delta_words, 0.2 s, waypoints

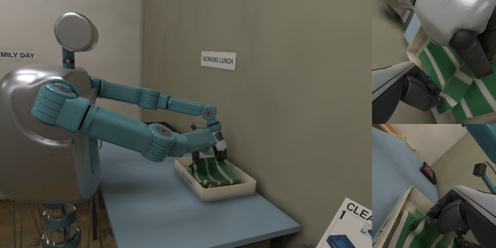R 69 470 1223, 4 94 35, -17 -34 93, 1, tips 15 36 125, 22 50 126, 5 53 125. L 177 469 1266, 9 89 44, -51 -34 79, 0, tips 14 -35 125, 21 -49 125, 5 -50 125. Base. Camera 551, 1 24 97, 100 -5 0

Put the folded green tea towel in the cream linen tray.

R left 2 down 3 away 5 tipaway 0 close 1t503528488i497481490m500491495 L left 1 down 4 away 5t505471488i498518491m500508495 B500500500
